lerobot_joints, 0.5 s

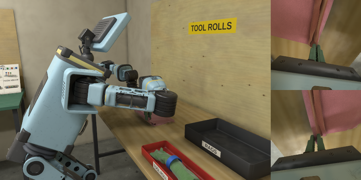R joints 111 35 -82 120 81 -95 -7, 430 -116 52, 4 1 -100, 100 1 4, 10. L joints 121 36 -94 119 86 -86 -8, 438 124 52, 4 0 -100, -100 2 -4, 3. Torso joints 350. Base. Camera -80 -1161 501, 37 90 -24, 92 -39 -2
{"right_j1.pos": 110.7, "right_j2.pos": 35.1, "right_j3.pos": -82.2, "right_j4.pos": 119.9, "right_j5.pos": 81.3, "right_j6.pos": -95.1, "right_j7.pos": -6.6, "right_grip.pos": 9, "left_j1.pos": 121.5, "left_j2.pos": 36.2, "left_j3.pos": -94.3, "left_j4.pos": 118.5, "left_j5.pos": 86.4, "left_j6.pos": -85.8, "left_j7.pos": -8.4, "left_grip.pos": 3, "t1.pos": 349.6, "forward.pos": 0.0, "left.pos": 0.0, "turn_left.pos": 0.0}

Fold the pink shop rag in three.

{"right_j1.pos": 115.6, "right_j2.pos": 32.4, "right_j3.pos": -78.1, "right_j4.pos": 109.2, "right_j5.pos": 88.5, "right_j6.pos": -99.6, "right_j7.pos": -14.1, "right_grip.pos": 5, "left_j1.pos": 125.6, "left_j2.pos": 33.3, "left_j3.pos": -90.5, "left_j4.pos": 107.0, "left_j5.pos": 94.8, "left_j6.pos": -91.0, "left_j7.pos": -17.2, "left_grip.pos": 5, "t1.pos": 349.6, "forward.pos": -0.1, "left.pos": -0.1, "turn_left.pos": 0.0}
